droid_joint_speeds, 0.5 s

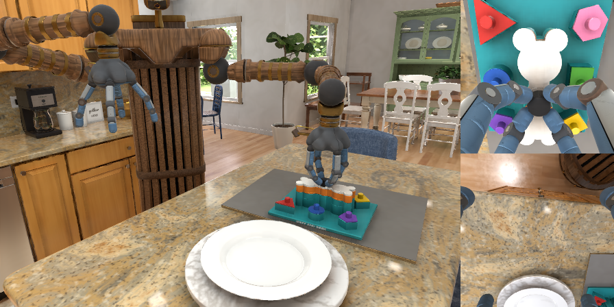R joints 48 105 -76 117 110 -95 -17, 569 -146 351, 0 0 -100, 0 100 0, 195, tips 0 -110 179, 109 0 179, 0 109 179, -109 0 179. L joints 66 89 -94 92 89 -86 26, 697 494 134, 0 0 -100, -100 -1 0, 26, tips 0 24 179, 21 -1 179, 0 -21 178, -25 0 179. Torso joints 402. Base. Camera 1589 3 543, -93 18 -31, 20 98 -3

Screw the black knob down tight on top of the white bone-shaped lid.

[0.00, -0.02, -0.03, 0.02, -0.04, 0.02, 0.01, 0.00, 0.000, 0.000, 0.000, 0.000, 0.000, 0.000, 0.000, 0.000, 0.000, 0.000, 0.000, 0.000, 0.01, -0.04, -0.01, 0.00, -0.04, 0.02, -1.80, 0.96, 0.000, -0.019, -0.012, -0.025, 0.002, -0.017, 0.000, 0.025, -0.017, 0.024, 0.000, -0.017, 0.023, 0.000, 0.000, 0.000]
